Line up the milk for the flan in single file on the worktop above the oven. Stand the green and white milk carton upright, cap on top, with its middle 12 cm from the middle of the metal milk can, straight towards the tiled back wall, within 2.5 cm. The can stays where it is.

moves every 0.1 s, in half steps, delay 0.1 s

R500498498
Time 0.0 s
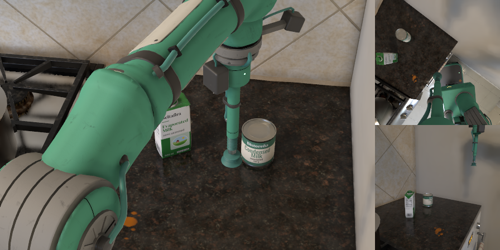C542 R511674423500600500558500419040e466606339

R496502514502500500500
R489506538506500498500
R480512563508500496500
R474514585510500496500
R469518597512500496500
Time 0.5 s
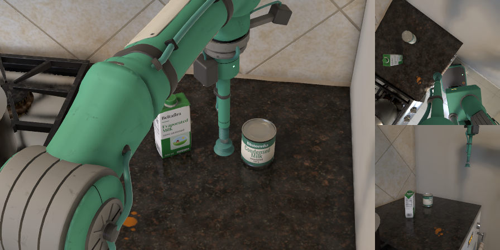C542 R508675434502600504558502419040e467606342

R469518601514500494500
R469518599516500494500
R469518599516500496500
R469520597516500496500
R469524597516500494500
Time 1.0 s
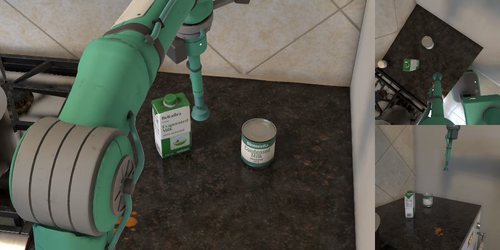C542 R499681462506599516559509419040e469609356

R471526595516500494500
R471530595516500496500
R471534595516500496500
R471538591516498494500
R474544583512498494500
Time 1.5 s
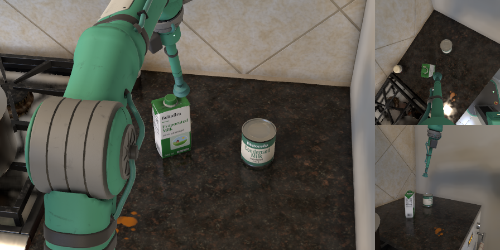C542 R490690489511595528559517421040e468614371

R478546575510500498500
R482546562
R487540544
R491530528
R496518514
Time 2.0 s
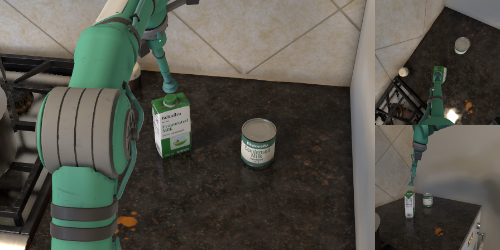C542 R484703507512594533559520422040e466622385

R498508504
R500500500
hold
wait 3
R502496496
hold
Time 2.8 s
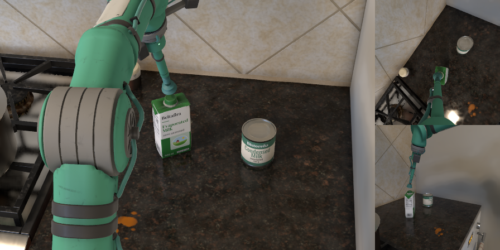C542 R483705508512593534560520422040e466623387

R500496496
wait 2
R502500498500500498460
R502512498
R502524498
R502526498
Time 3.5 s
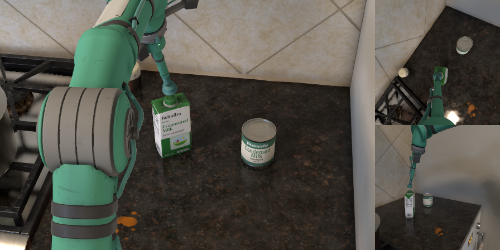C542 R484706508513593533560520422040e466623387

R500522498
R500514498
R500508498
R502504498
hold
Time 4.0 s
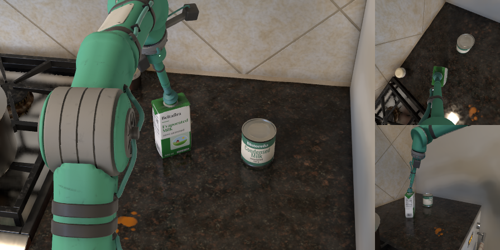C542 R484711508513593534560520422000e466624388

hold
hold
R500500502
R500490502e502488500
R500474502e502470500
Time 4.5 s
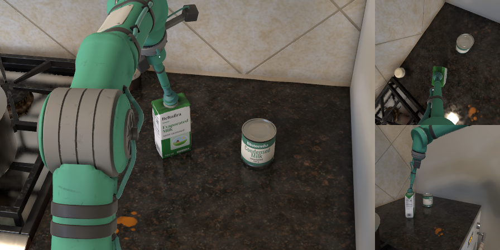C542 R484712507513593533560519422000e466624388

R502454502e502458498
R504446502e502454498
R502452500e502458498
R502466500e500474500
hold
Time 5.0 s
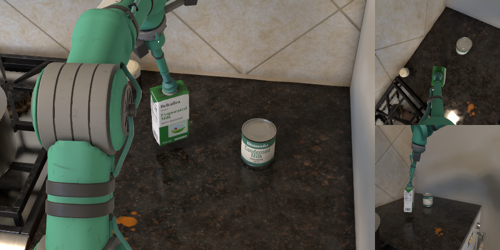C542 R483702508513593534560520422000e466614388

hold
hold
hold
R520494507
R540494513
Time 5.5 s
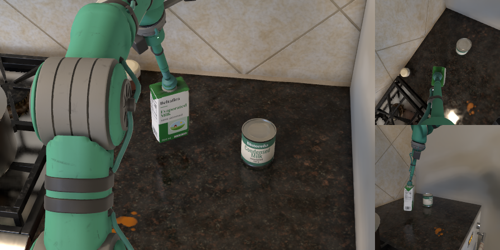C542 R483701508513593533560520422000e466613388

R561494520
R573494524
R585494528
R591496531
R593498531
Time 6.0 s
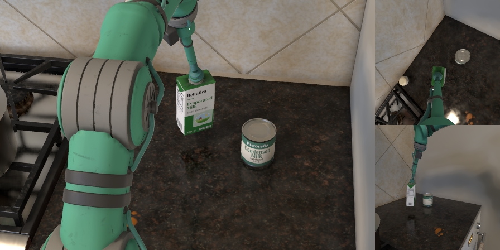C542 R500700514513593533560520422000e473619394

R591500531502500500500
R591502533
R589504532
R581508532
R569510528
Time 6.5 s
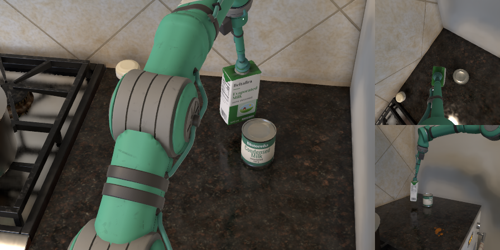C542 R525702523512594533560520422000e486634406

R553518523
R540526517
R522528509
R510520502
R502512500
